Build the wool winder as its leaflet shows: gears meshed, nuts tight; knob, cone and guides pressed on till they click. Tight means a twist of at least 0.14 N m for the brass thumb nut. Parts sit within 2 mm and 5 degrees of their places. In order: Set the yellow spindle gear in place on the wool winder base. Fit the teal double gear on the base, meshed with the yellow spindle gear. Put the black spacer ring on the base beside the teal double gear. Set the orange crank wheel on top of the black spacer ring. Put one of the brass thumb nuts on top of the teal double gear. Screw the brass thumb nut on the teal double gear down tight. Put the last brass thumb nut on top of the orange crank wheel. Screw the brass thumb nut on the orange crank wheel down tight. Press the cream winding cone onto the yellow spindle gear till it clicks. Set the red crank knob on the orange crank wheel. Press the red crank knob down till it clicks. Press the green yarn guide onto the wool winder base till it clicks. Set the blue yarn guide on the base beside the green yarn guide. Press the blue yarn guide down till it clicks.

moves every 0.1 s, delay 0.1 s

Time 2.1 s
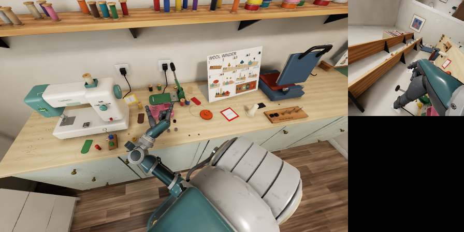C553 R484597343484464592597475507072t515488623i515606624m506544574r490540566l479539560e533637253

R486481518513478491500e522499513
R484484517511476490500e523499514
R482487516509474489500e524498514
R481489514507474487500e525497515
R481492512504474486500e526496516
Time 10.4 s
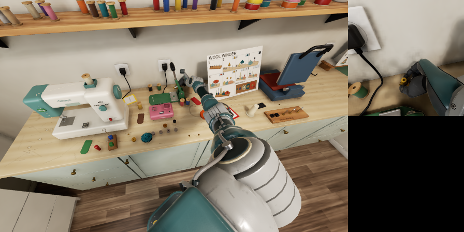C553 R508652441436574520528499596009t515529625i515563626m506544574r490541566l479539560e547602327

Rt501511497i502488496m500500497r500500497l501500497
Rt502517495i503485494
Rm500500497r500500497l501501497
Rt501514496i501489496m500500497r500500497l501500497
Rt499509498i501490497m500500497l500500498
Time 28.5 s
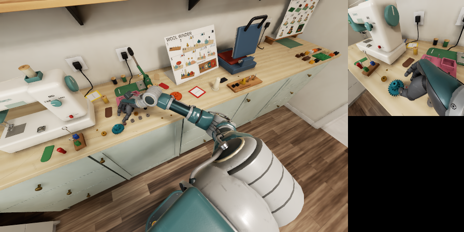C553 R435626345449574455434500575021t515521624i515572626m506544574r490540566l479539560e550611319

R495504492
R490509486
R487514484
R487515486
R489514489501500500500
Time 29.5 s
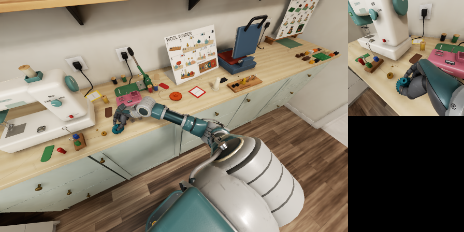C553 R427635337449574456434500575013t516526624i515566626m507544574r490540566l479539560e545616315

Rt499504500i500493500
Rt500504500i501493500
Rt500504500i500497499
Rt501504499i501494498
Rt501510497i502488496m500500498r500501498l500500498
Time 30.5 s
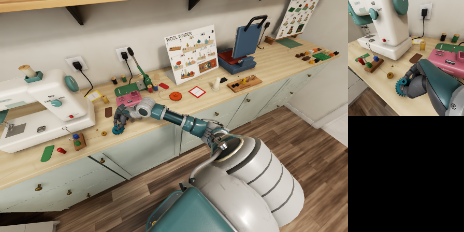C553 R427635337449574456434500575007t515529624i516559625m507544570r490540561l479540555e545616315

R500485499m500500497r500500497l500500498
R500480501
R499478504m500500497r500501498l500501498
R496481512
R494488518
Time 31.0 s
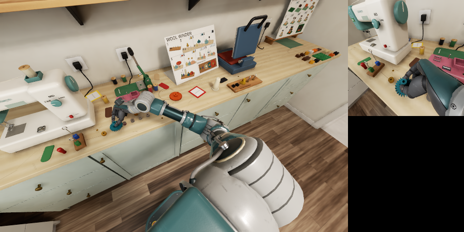C553 R427626340449574456434500575007t515530624i516559626m507544565r490541558l479541552e543614318

R495494513m500501498r499501499l500501499
R498497504
hold
hold
B500499499
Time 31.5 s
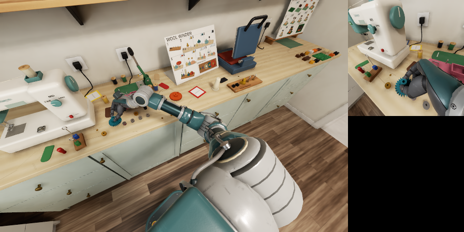C553 R425624344449574456434500575007t515530624i516559626m507545563r490542557l478542552e541612320

B500497494
B501491484
B502485472
B503478460
B503472450
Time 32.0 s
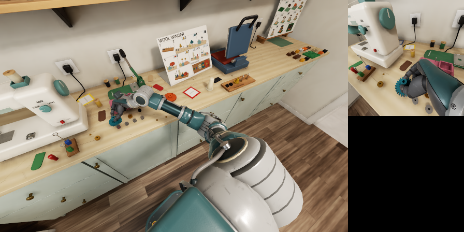C553 R426625344449574456434500575007t515530624i516559626m507545563r490542557l478542552e542612320

B503467441
B503463433
B503460427
B503458423
B503457421
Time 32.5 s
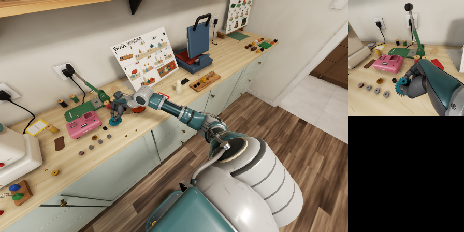C553 R426625344449574456434500575007t515530624i516559626m507545563r490542557l478542552e542612320

B503456419
B503456420
B503458423
B503461428
B503464434
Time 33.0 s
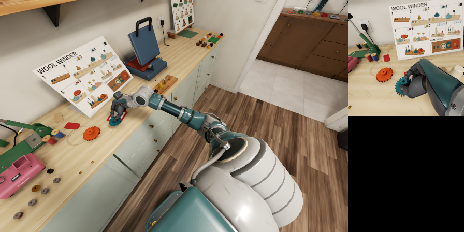C553 R425625343449574456434500575007t515530624i516559626m507545563r490542557l478542552e541612319

B503468442
B503473451
B502479461
B502485472
B501492484
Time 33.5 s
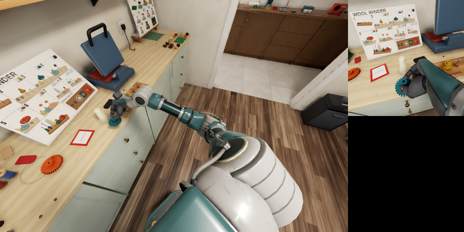C553 R425625343449574456434500575007t515530624i516559626m507545563r490542557l478542552e541612319

hold
hold
hold
hold
hold
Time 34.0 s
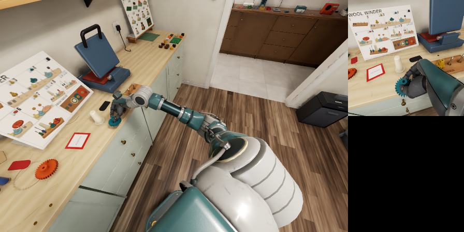C553 R425625344449574456434500575007t515530624i516559626m507545563r490542557l478542552e541612320

R503497511500503500500
R506495523500507500500
R509493533500511500500
R510492538500513500500
R512490543500514500500
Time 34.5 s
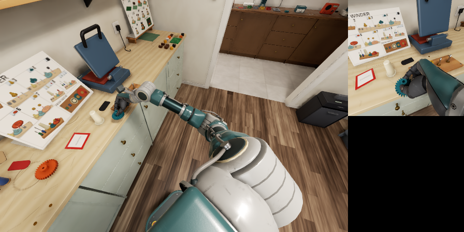C553 R428622357444574463445500584007t515530624i516559626m507545563r490542557l478542552e542611321

R513489545500515500500
R514488545501516500500
R514487545501517500500t502509498r500501499
R515487545500518500500
R514486544500518500500
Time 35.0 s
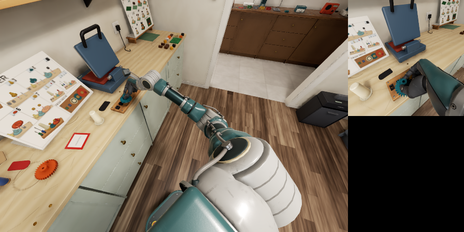C553 R435616382435574481472500596007t516530624i516559626m507545563r490542557l478542551e540607325

R512488541500517500500t501510498i501490497
R510490538500515500500t501512497i502488496
R507497530500513500500t501513496i502486495m500500499
R505502522501511500500t501515495i502485494r500501499
R502503511501507500500t501516495i503483494
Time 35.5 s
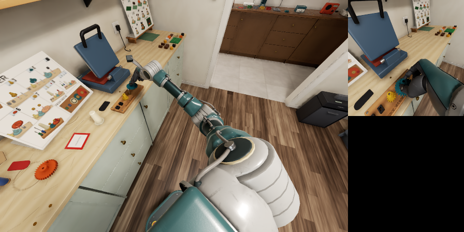C553 R440614402433574498497500600006t516531624i516559626m507545563r490543556l478542551e534605327

R501501503t501511497i502488496l500500499
Rt500507498i501493498
hold
Rm500500501l500500501
Rr500500501
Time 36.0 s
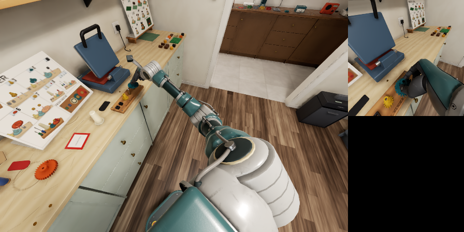C553 R441614403433574500500500600007t515530624i516559626m507545563r490543556l478542551e534605327

R499498498
R498498497
hold
hold
hold
R491500498501502499500
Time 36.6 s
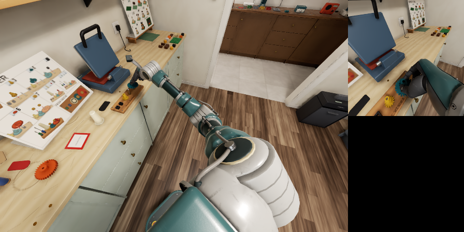C553 R440614403433574500500500600007t515530624i516559626m507545563r490543557l478542552e534605327

R483501496502504498500
R478503495503505497500t501508498i502492497l501500500
R481504495503506497500
R486506496502505498500i501492498
R491508498501503498500
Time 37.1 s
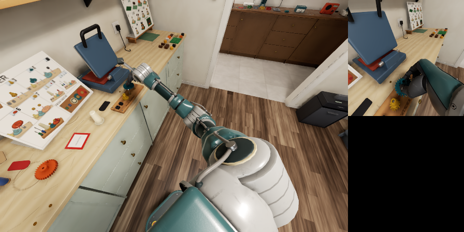C553 R432616402436576508507496600007t515530624i516559625m507545564r490543557l478542552e524607325

R495507499
R498504500501501500500
R499503500
R499503500e501498502
R500503499
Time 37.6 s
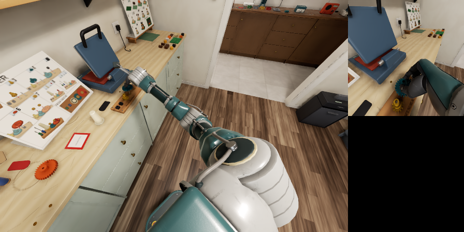C553 R430619402437577510510495599007t515530624i516559626m507545564r490543557l478542552e523607325

R501502498
hold
R500500498
hold
hold
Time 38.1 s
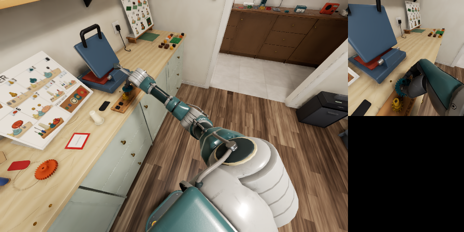C553 R430620402437577510510495599007t515530624i516559626m507545564r490543557l478542552e523607325

R500502499
R500504499
R499504499
hold
R500500498
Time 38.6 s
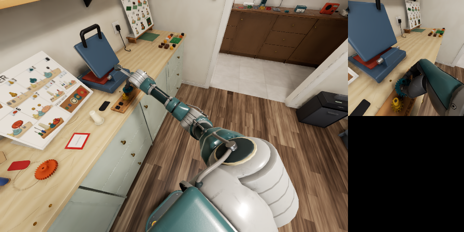C553 R430622402437577510510495599007t516530624i516559626m507545564r490543557l478542552e523608325

R501500497
R502501499
hold
R500501500
R498501500t499509498i501490497
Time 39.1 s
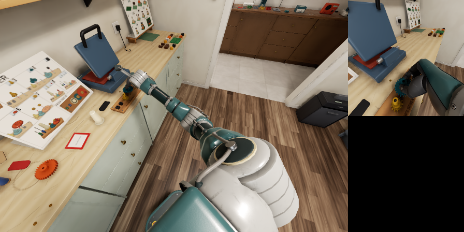C553 R430622402437577510510495599007t516530624i516559626m507545564r490543557l478542552e523608325

R498501499t500511497i502489496r500500499
R500499498t499507498i501492497m500500499
Rt500508498
R501499498i501493498
Rm500500501
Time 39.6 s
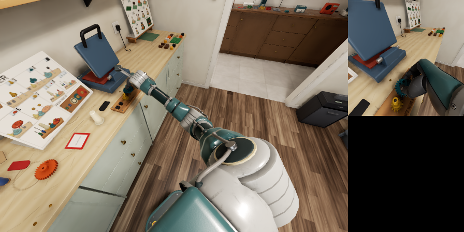C553 R430623402437577510510495599007t515530624i516559626m507545563r490543556l478542551e523608324

hold
hold
R500503499
R500507499
R500509498
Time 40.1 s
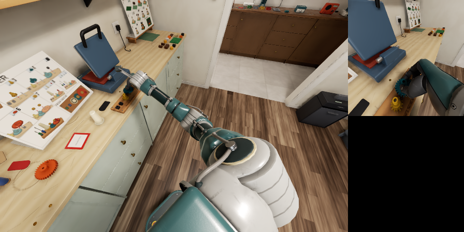C553 R430625402437577510510495599007t515530624i516559626m507545564r490543556l478542551e523609324

R500509499
R500508499
R500507499
R500505499
R500505499
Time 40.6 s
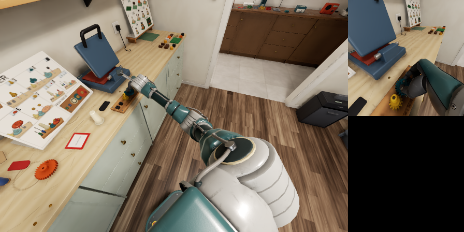C553 R430629402437577510510495599007t515530624i516559626m507545564r490543556l478542551e523610323

R500505499
R500505499
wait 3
R500499499t500504499i501496499
R500498499t499500500i500500501
Rt500499500i500501500
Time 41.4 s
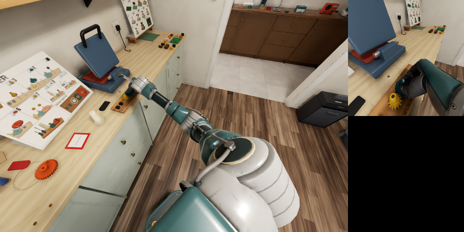C553 R430631402437577510510495599008t515530624i516560626m507545564r490543556l478542551e523610323

Rt500498500i500502500
Rt500498500
R500497498t500497500i499503500
R503490498t500494500i499509499m500500502r500498503l500499501
R506482496t500499500i499503499m500497504r500497504l500498505
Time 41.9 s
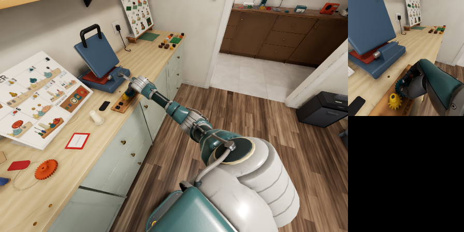C553 R430630402437577510510495599013t515526624i515563626m507545564r490543556l478542551e524610323

R511479491t500496500i500506500m500499504r500498507l500499503
R514482483499500499500t500496500i500505500m500498505
R515494474t500497500i500505500m499498504r500500504l501498503
R514506467499499499500m499499504l501498503e524510490
R509512464499499498500m499501504r500500502l501499503
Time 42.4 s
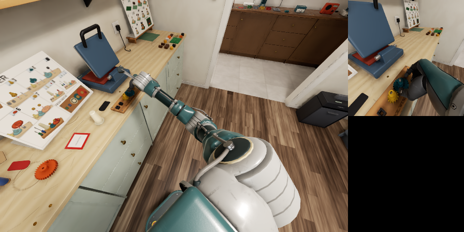C553 R437623394437577509510496599021t515521624i515572625m506542571r490540564l479539557e533613320

R504509469499499498500m500502503
R500506480m500501501l500500501
R499502492m500501501l500500501
hold
hold
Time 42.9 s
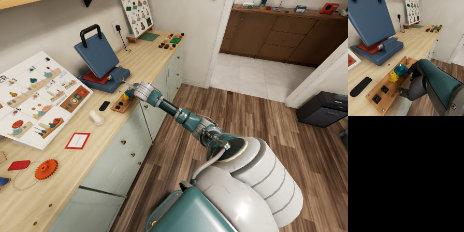C553 R438627384439579508509497600022t515521624i515573626m506543574r490540566l479539559e536615317

B500501500
B498504502
B495511504
B491520507
B487528510
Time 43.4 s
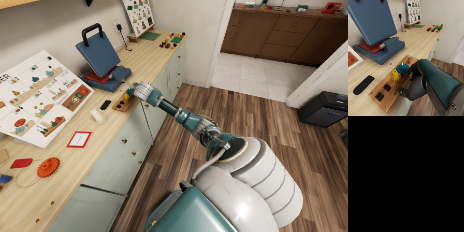C553 R438627383439579508508497600022t515521624i515573626m506544574r490540566l479539559e535615316

B484535513
B481542515
B478548517
B476553519
B474557521
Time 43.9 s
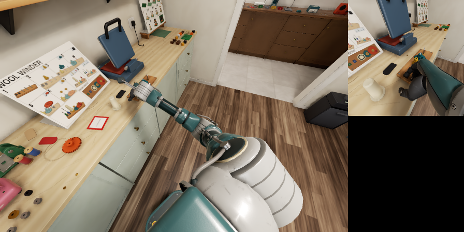C553 R438627384439579508508497600022t515521624i515573626m506544574r490540566l479539559e535615317

B472561522
B470563523
B469565524
B469565524
B470565523
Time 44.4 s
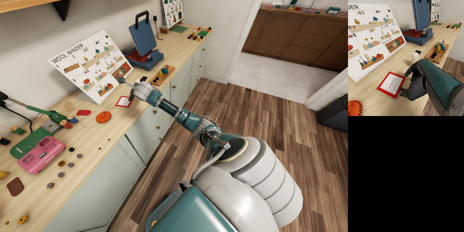C553 R438627384439579508508497600022t515521624i515573626m506544574r490540566l479539559e536615317

B471563523
B472561522
B473557521
B475553519
B478547517
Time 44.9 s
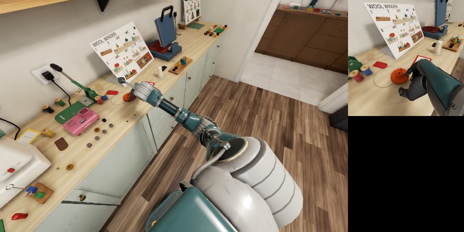C553 R438627384439579508508497600022t515521624i515573626m506544574r490540566l479539559e536615318

B481541515
B484535513
B487528510
B491520507
B495512504
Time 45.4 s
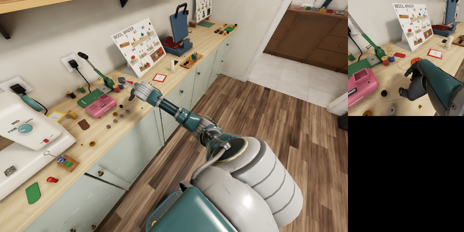C553 R439627385439579508509497600022t515521624i515573626m506544574r490540566l479539559e536615318

hold
hold
hold
hold
hold
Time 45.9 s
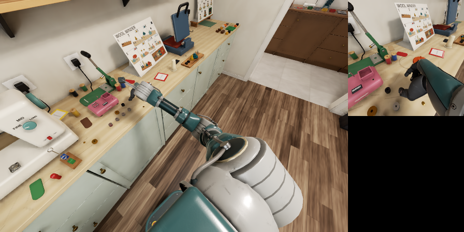C553 R438627384439579508509497600022t515521624i515573626m506544574r490540566l479539559e536615317

hold
hold
hold
R494501494499500498500
R488504488498500496500
R486505486498500495500
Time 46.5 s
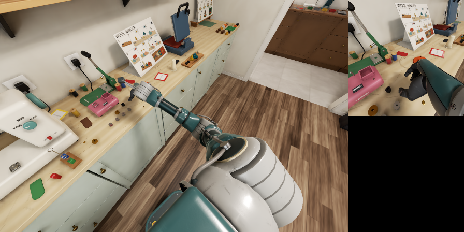C553 R436627383440580507508498600022t515521624i515573626m506544574r490540566l479539559e533616317

R488505487498499496500
R493502492
R497500496499500499500
hold
hold
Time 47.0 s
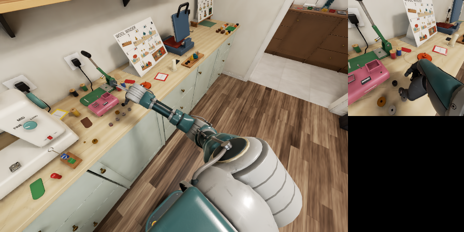C553 R433629379444583504508500600022t515521624i515573626m506544574r490540566l479539559e529616317

R500500499
hold
R501500500
hold
R501500500
hold
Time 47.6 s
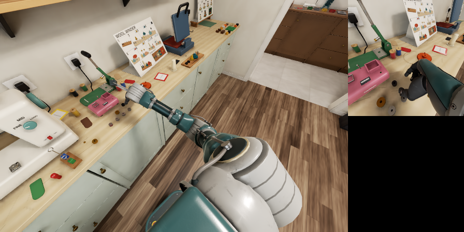C553 R433629379444583504508500600022t515521624i515573626m506544574r490540566l479539559e530616317

hold
hold
R492505499
R484511500
R481515500
R483516500
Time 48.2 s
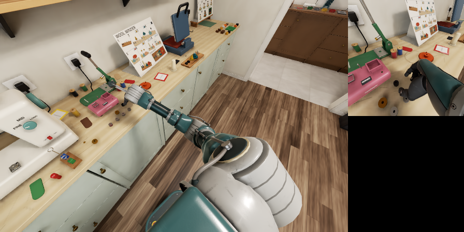C553 R429633380444583504508500600022t515521624i515573626m506544574r490540566l479539559e525616316

R487515500
R490513499t500502500i500498500
R494508499t501505499i501495499m500500499
R497505499t500502500i500498500m501500500
Rt500504499i500495499m500500499
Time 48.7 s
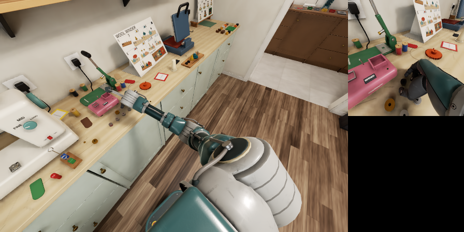C553 R423640380444583504508500600018t515524624i516570625m506543574r490540566l479539559e521617315

Rt500499500i500501500m500500501
Ri500501500
Rt499498501
Rt499500501i499499500
R500500498t499503500i499496500
Rt500504500i500496500
R499500498t499504500i500496500
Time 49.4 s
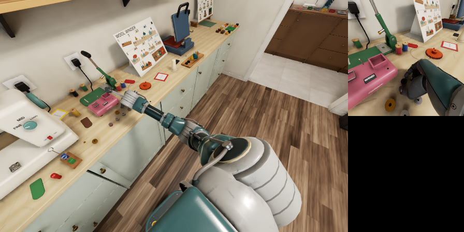C553 R423640380444583504508500600015t516526624i515568625m506543575r490540566l479539559e521617315

Rt499504500i500496500
R500500499t499504500i500496500
Rt499504500i500496500
Rt499504500i500496500
Rt499505500i501495500
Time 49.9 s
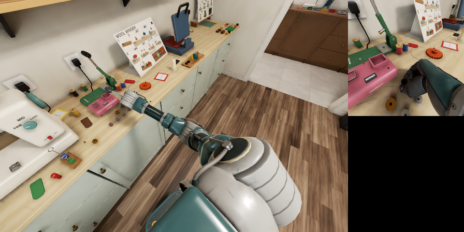C553 R423640380444583504508500600008t516530625i515562625m506543575r490540566l479539559e521617315

Rt499503499i500498499
Rt500508497i501494497m500500498r500500499l500501499
Rt500513496i502489496m500500497r500500497l501500497
Rt500514496m500500497l501500497
Rt499509497i501493498m500500497r500500497l501501497
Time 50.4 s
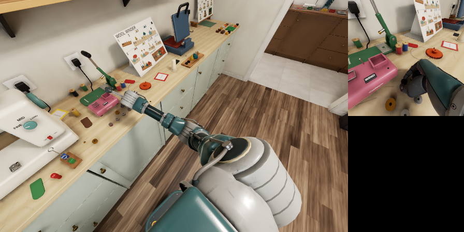C553 R423640380444583504508500600005t516532624i516560625m506544572r490540564l479539557e521617315

Rt499509497i501491497m500500497r500500497l501500498
Rt499505499i500495499m500500497l500500498
Rm500500497r500500497l500500498
Rt499505499i501496499m500500497r500501498l500501499
Rt499506498i501494498m500500497l500501499
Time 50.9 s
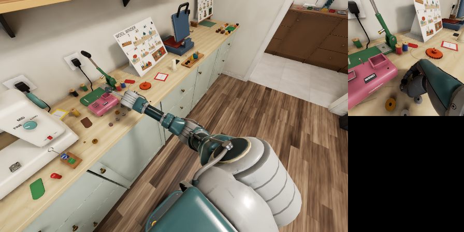C553 R423640380444583504508500600006t516532624i515561625m507544568r490540560l479539554e521617315

Rt499505499i501495499
Rr499501499l500501500
R500498499
R500493499t499506498i501493498
R500486498500499500500t499505498i500495498
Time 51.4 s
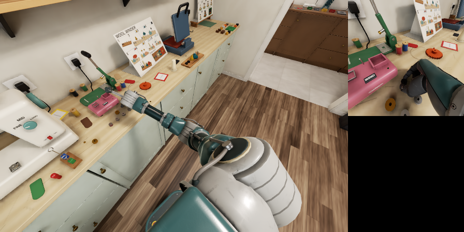C553 R423639380444583504508500600006t516532624i516561626m507544566r490542559l479541553e521617315

R503481497500497500500e506493508
R508478496501495500500t501505499e512493510
R517478493501493500500
R524478489500491500500
R530476486500488500500t500506499i501495499
